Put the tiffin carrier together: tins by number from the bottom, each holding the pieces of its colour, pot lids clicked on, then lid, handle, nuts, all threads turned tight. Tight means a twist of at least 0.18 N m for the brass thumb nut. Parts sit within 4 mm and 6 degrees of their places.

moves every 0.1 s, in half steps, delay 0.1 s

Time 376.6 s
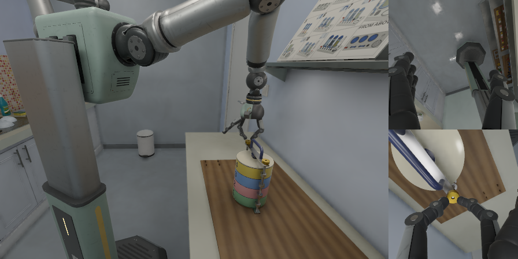C520 R558572424500600500406500535013t500483645i523602629m500514647r477602629e535460365 L368498549501600500590500456126t500576645i523426647m500426647r477426647e315420493

R497498496500390500500e498478513
R497498496500390500500
R499498497500388500500
R498498499500392500500
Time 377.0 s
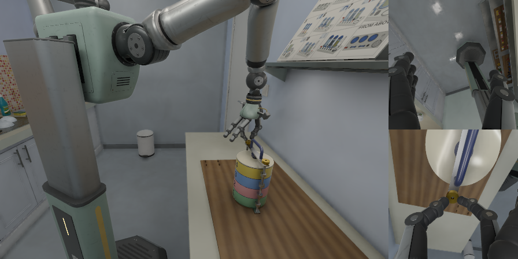C520 R558572423500600499417499445013t500483645i523602629m500515647r477602629e535455369 L368498549501600500590500456126t500576645i523426647m500426647r477426647e315420493

R498498499501398498500
R497508496501436498500
R497514496500486500500
R498510499500544500500
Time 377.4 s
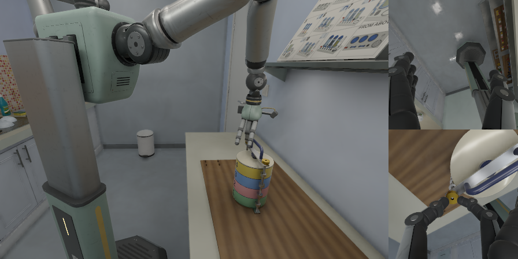C520 R558573423500600500452500412013t500484645i523602629m500515647r477602629e535453370 L368498549501600500590499456126t500576645i523426647m500426647r477426647e315420493

R498506499500588500500
R498506499502606501500
R498506499502614501500
R498506499499614502500m500499499
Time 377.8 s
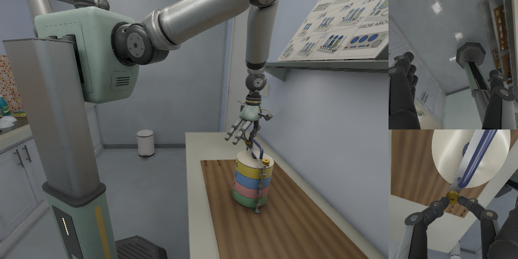C520 R558573424501600500409501458013t500484645i523602629m500515647r477602629e536456368 L368498549501600500590499456126t500576645i523426647m500426647r477426647e315420493

R499506497499614502500
R499504497502610501500
R497504496502610501500
R497504496499612502500
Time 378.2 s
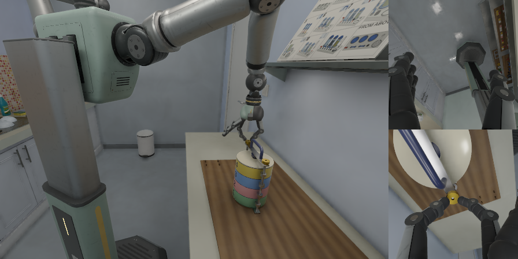C520 R558574424501600500408500539013t500484645i523602629m500515646r477602629e536460366 L368498549501600500590499456126t500576645i523426647m500426647r477426647e315420493

R497504496499606502500
R498504499500566500500m500498500
R496504498500524500500
hold
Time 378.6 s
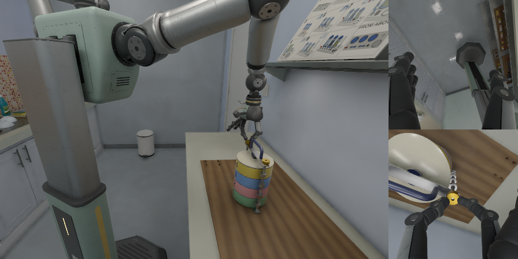C520 R558574424501600500446501584013t500484645i523602629m500515646r477602629e536463365 L368498549501600500590499456126t500576645i523426647m500426647r477426647e315420493

hold
R497496496
R497488496500492500500
R496490498500454500500m500499500
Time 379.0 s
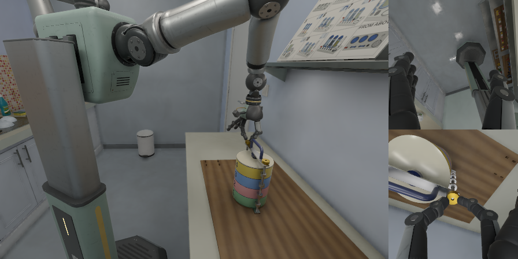C520 R558573424500600499445501583012t500484645i523602629m500514646r477602629e536462364 L368498549501600500590500456126t500576645i523426647m500426647r477426647e315420493

R496494498500414500500
R496496498500394500500m500501501
R496498498500390500500
R497498496500390500500m500501500
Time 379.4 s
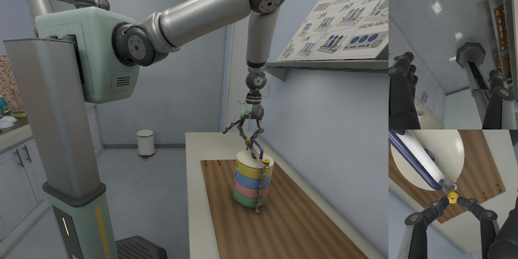C520 R557572424500600500403500524013t500483645i523602629m500514647r477602629e535459366 L368498549501600500590500456126t500576645i523426647m500426647r477426647e315420493

R499498497498392499500e499480515
R498498499498390499500
R497498496500390500500
R499498497500390500500
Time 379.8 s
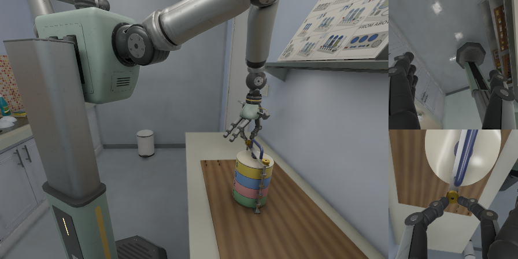C520 R558572424500600500417500445013t500483645i523602629m500515647r477602629e535454369 L368498549501600500590500456126t500576645i523426647m500426647r477426647e315420493

R499500497500398500500
R498506499500436500500
R496514498501484498500
R496510498501544498500
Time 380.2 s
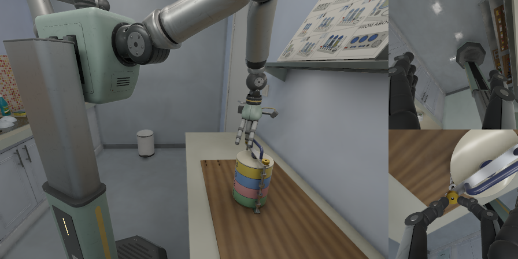C520 R558573424500600499452500412013t500483645i523602629m500515647r477602629e535453371 L368498549501600500590500456126t500576645i523426647m500426647r477426647e315420493

R496504498502590501500
R496506498502610501500
R498504499500610500500t500501500
R498504499499612502500
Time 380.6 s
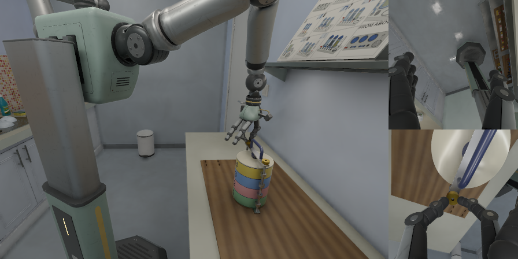C520 R558574424501600500405501468013t500483645i523602629m500515646r477602629e536457368 L368498549501600500590499456126t500576645i523426647m500426647r477426647e315420493

R498504499501612503500
R496504498502614501500m500499501
R496504498500612500500
R498504499500610500500
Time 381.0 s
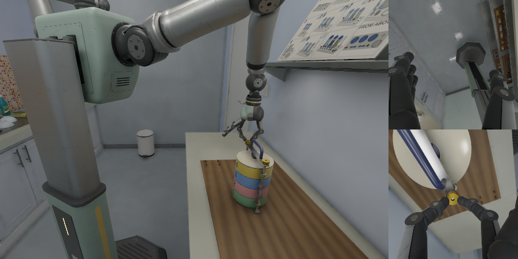C520 R558574424500600500408500540013t500484645i523602629m500515646r477602629e536460366 L368498549501600500590499456126t500576645i523426647m500426647r477426647e315420493

R498504499502602501500
R498504499502564501500
R499504497500526500500t500501499
R497506496
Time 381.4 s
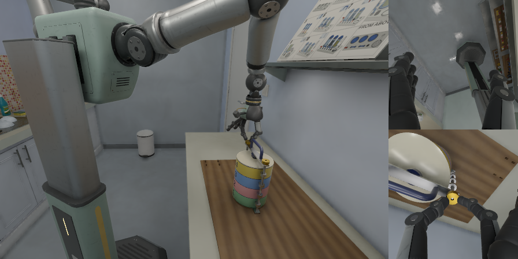C520 R558574424501600500446500584013t500484645i523602629m500515647r477602629e536463365 L368498549501600500590499456126t500576645i523426647m500426647r477426647e315420493

hold
R497502496t500499500m500501500
R497494496t500495500m500505500
R497486496499494502500t500490500m500509500
R496486498500460500500
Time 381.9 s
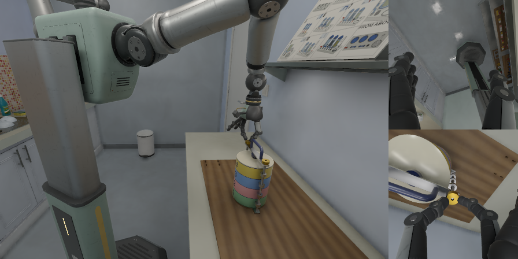C520 R558573424500600500447500585015t500483644i523602629m500516647r477602629e536462364 L368498549501600500590499456126t500576645i523426647m500426647r477426647e315420493

R496492498500426500500t500495500m500504499
R496496498500412500500
R496498498498408499500
R496498498498406499500
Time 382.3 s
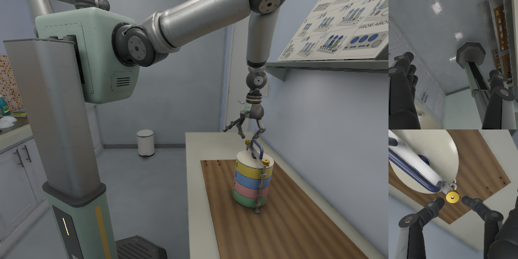C520 R558572424500600500414500552029t500475645i523602629m500523646r477602629e535460365 L368498549501600500590500456126t500576645i523426647m500426647r477426647e315420493

R498498499500406500500
R499498497500408500500
R497498496501406498500
R497498496500406500500e499480515
